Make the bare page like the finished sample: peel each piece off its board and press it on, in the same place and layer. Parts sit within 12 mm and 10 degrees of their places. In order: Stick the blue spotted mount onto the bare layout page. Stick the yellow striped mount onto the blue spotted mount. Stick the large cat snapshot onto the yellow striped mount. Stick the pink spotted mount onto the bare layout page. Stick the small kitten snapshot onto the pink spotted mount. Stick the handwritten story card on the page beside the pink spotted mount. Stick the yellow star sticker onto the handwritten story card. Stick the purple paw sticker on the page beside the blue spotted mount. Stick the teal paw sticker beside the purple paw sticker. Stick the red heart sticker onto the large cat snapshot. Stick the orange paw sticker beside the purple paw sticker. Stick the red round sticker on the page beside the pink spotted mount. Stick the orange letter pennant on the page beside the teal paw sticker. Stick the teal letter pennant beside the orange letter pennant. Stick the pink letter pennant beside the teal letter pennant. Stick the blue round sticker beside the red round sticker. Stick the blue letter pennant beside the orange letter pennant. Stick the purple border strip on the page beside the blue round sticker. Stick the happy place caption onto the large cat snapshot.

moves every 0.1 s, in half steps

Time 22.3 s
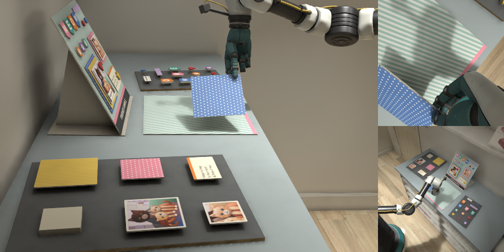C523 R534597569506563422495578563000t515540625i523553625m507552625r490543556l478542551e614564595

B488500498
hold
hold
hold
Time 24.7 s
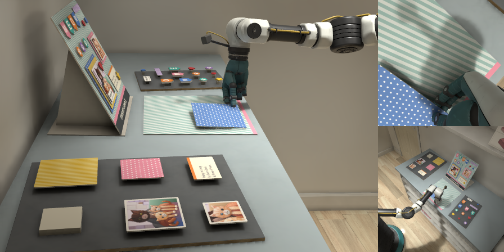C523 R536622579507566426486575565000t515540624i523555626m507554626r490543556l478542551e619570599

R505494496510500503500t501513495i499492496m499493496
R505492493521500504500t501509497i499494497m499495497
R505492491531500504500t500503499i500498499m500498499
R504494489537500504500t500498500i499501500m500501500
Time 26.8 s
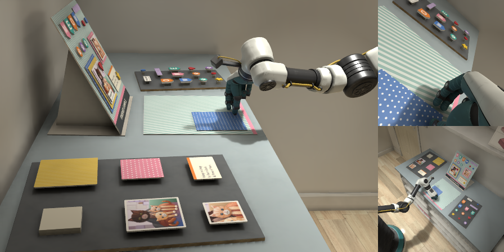C523 R536623575497600504482496598018t515530625i524563625m506564625r490540566l478539559e619592567

R500486497494502499500
R498482491489504499500
R494484482482504497500
R489488476475506494500
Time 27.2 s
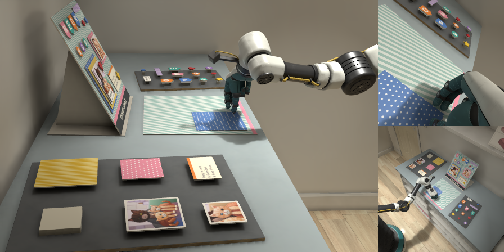C523 R535621573499600496484504599018t515531625i524563625m506564625r490540566l478539559e617590566

R486492470471506495500
R484494467472506497500
R482494461478506497500
R483498460485504497500
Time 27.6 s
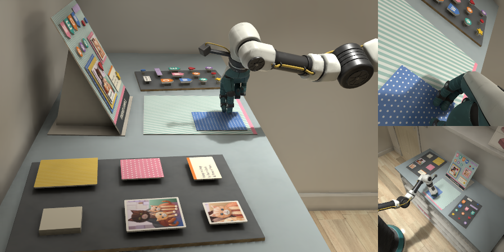C523 R531620565502597477489523597018t515531625i524563625m506564625r490540566l478539559e613583561

R488502466
R495508481
R499512493
R503512500
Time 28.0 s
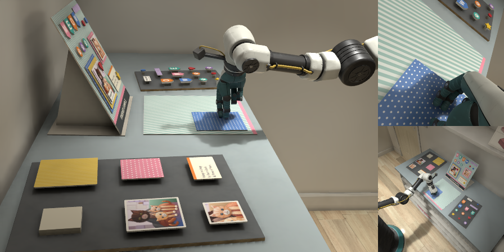C523 R529622560503597474490526596018t515531625i524563625m506564625r490540566l478539559e611580555

hold
hold
Ri501503501
Ri501504502m500501501
R505496496
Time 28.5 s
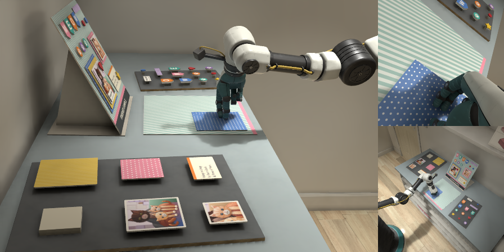C523 R528623561502597475490525596016t515530625i523561624m506563625r490540566l478539559e611580555

R506480498i501505502
R506462511500502500500i501505501
R509444534503504500500i500501500
R514446560504508499500i499498499
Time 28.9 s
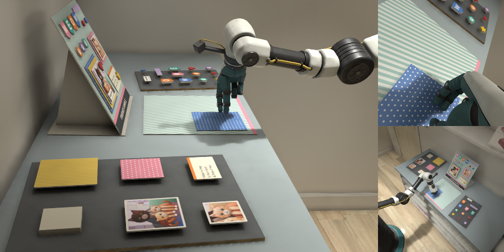C523 R529617563502597475491525597019t515530625i524566626m506564625r490540566l478539559e610579557

R520462586509512498500
R522480605512514498500
R523490609512514498500
R525492608513514500500
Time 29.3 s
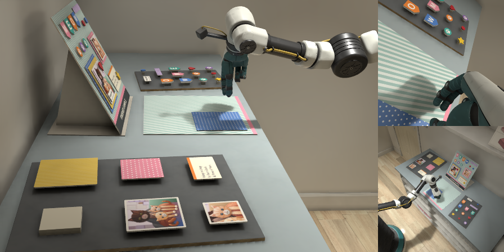C523 R532612583502598482501518598018t515530625i523564625m506564625r490540566l478539559e611578570

R525494605513514500500
R526496604514512499500
R528496606514512499500
R527496601514514502500
